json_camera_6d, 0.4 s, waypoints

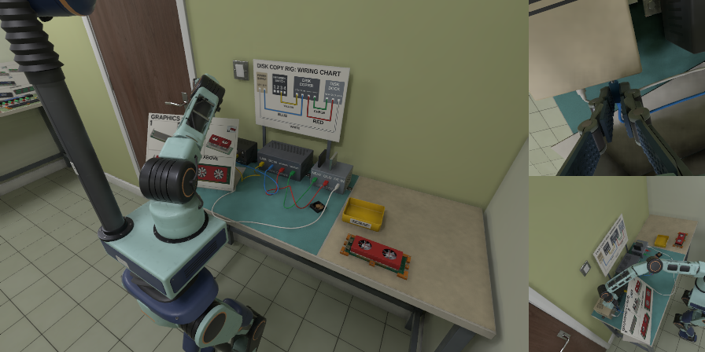R -293 -158 1324, -3 88 47, 85 27 -44, 10. Base. Camera 1527, -2 -83 -56
{"arm": {"position": [-0.293, -0.158, 1.324], "rotation": [0.521, -0.389, 0.760, 0.853, 0.273, -0.445], "gripper": 0.010}, "base": [0.000, 0.000, 0.000]}

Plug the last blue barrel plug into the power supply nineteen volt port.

{"arm": {"position": [-0.293, -0.147, 1.331], "rotation": [0.521, -0.416, 0.745, 0.853, 0.274, -0.444], "gripper": 0.000}, "base": [0.000, 0.000, 0.000]}
